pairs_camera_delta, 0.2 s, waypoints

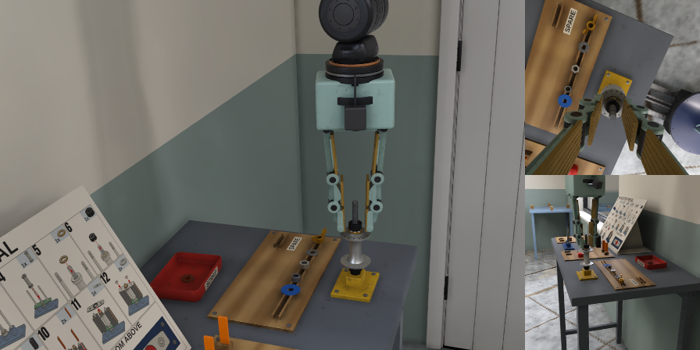R 156 67 1073, 6 93 37, 99 -1 -12, 34. Camera 612, -6 -93 -37

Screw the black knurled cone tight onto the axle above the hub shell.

rotation rx=-1.2 ry=-19.0 rz=-7.7
